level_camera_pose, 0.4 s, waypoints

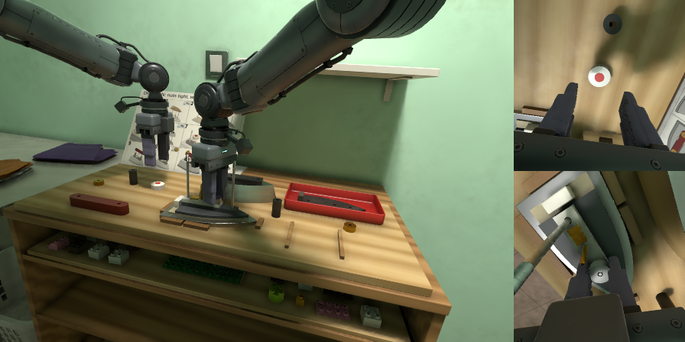R -78 250 560, 1 100 0, 54 0 84, 24. L -257 215 706, 0 100 0, 24 0 97, 52. Base. Camera 321, 2 31 95, 100 -7 0
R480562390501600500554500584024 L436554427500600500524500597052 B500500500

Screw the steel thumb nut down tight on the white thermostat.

R480562390500600500586500552035
